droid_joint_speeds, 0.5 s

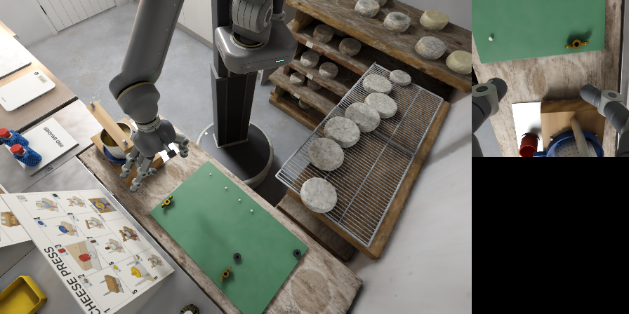R joints 48 31 -2 104 -2 48 -1, 445 -408 190, 13 1 -99, 35 -94 4, 87, tips 0 -64 176, 30 122 160, 0 46 176, -30 124 157. Torso joints 906. Base. Camera 827 -331 856, -44 19 -88, 31 95 5

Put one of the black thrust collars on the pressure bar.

[-0.35, 0.08, 0.05, 0.04, 0.18, -0.28, 0.45, 0.67, 0.000, 0.032, -0.016, 0.000, 0.000, 0.000, 0.000, -0.024, -0.024, 0.000, 0.000, 0.000, 0.000, 0.000, 0.000, 0.000]
